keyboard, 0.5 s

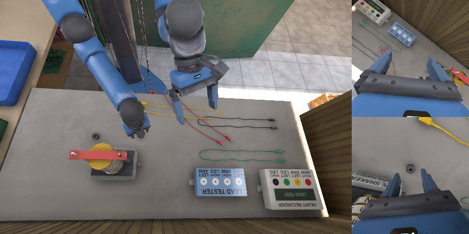R -90 716 216, 0 100 0, 89 0 45, 54. L 98 411 187, 27 81 -53, -89 -1 -46, 94. Camera 780, 9 92 38, 100 -10 0

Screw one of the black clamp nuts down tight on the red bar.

R> d2 f35
